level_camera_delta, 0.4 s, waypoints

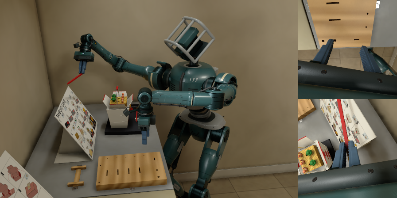R -409 485 1612, -12 82 -56, -98 0 21, 8. L -28 661 1129, -1 100 0, 16 0 99, 60. Base. Camera 836, -1 38 92, 100 2 0

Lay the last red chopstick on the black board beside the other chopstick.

R500500499500500500501 L500500500500500499500 B515548431
